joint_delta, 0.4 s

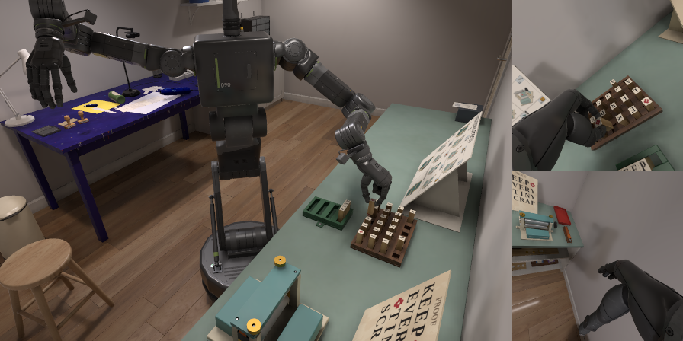R joints 10 107 15 101 102 -74 15, 394 -463 480, 0 0 -100, 100 0 0, 96, tips 15 -12 123, 21 106 124, 4 106 125, -13 107 122, -28 104 102. L joints 34 47 -39 97 20 -89 77, 501 378 108, 0 0 -100, -67 -74 0, 3, tips 15 -34 124, 16 -60 125, 7 -44 67, -10 -40 59, -21 -40 54. Torso joints 383. Base. Camera 1251 -73 722, -85 10 -52, 13 99 -3

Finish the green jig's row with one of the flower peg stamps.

R500501501499501500500500 L546426450544467386544497t501490497i502510497m500500497r499499498l500499498 B500500500
